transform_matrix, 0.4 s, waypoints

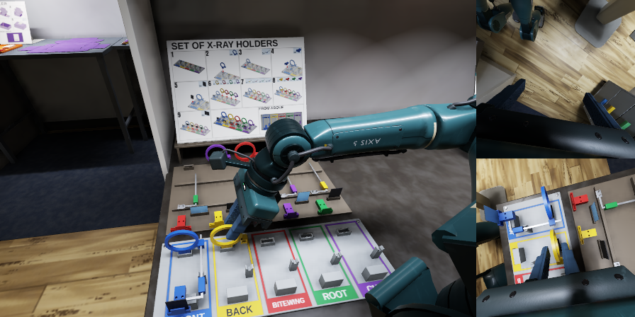R 356 -167 82, 14 40 -90, 94 -34 -1, 23. L 285 379 242, 0 0 -100, 0 100 0, 110. Base. Head -29 37. Camera 105 -42 464, 70 -39 -60, -48 -87 0
right matrix: 0.315 0.939 0.140 0.356 0.847 -0.344 0.404 -0.167 0.428 -0.009 -0.904 0.082; gripper: 0.023
left matrix: -1.000 -0.002 0.001 0.285 -0.002 1.000 -0.001 0.379 -0.001 -0.001 -1.000 0.242; gripper: 0.110
base: 0.000 0.000 0.000
head: -0.506 0.647

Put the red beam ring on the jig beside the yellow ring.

right matrix: 0.316 0.939 0.138 0.356 0.853 -0.344 0.393 -0.168 0.416 -0.006 -0.909 0.092; gripper: 0.024
head: -0.504 0.647
